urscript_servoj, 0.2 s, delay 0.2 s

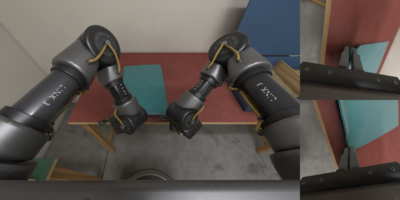R joints 94 1 -135 132 -74 -66 133, 455 -103 18, 66 21 -72, 74 0 67, 2. L joints 99 -15 -144 126 -82 -40 155, 473 158 16, 65 21 -73, 74 0 67, 8. Torso joints 695. Base. Head 0 52. Camera 126 0 576, 62 0 -79, 0 -100 0
servoj([1.6460, 0.0187, -2.3518, 2.3117, -1.2866, -1.1517, 2.3278]) # right
rq_move(249) # right
servoj([1.7295, -0.2543, -2.5113, 2.1987, -1.4323, -0.7019, 2.6998]) # left
rq_move(237) # left
set_torso([0.695])
set_base([0.000, 0.000, 0.0000])
set_head([-0.0016, 0.9073])

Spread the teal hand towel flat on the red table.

servoj([1.6609, -0.0090, -2.3698, 2.3248, -1.3196, -1.1524, 2.3960]) # right
rq_move(175) # right
servoj([1.7438, -0.2498, -2.5064, 2.2183, -1.4358, -0.6982, 2.7087]) # left
rq_move(176) # left
